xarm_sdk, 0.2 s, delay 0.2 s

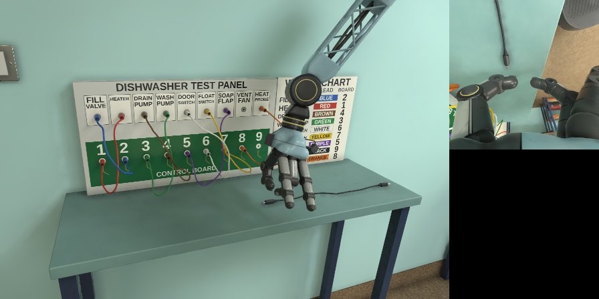R 593 21 60, -1 30 -95, -93 35 12, 23, tips 0 -24 158, 30 125 157, 0 22 160, -30 123 158. Camera 118 626 450, 70 -62 -34, -66 -75 3
arm.set_servo_cartesian([593.2, 21.0, 60.2, 173.1, 15.9, -112.8])
arm.set_gripper_position(126)
arm.move_thumb(0.0, -24.1, 157.8)
arm.move_index(30.3, 124.7, 157.0)
arm.move_middle(0.0, 21.8, 160.0)
arm.move_ring(-30.3, 123.2, 158.4)

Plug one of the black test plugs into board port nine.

arm.set_servo_cartesian([602.7, 17.9, 57.3, 173.5, 16.2, -112.4])
arm.set_gripper_position(124)
arm.move_thumb(0.0, -24.0, 157.8)
arm.move_index(30.3, 124.3, 157.7)
arm.move_middle(0.0, 22.4, 160.3)
arm.move_ring(-30.3, 125.1, 156.6)
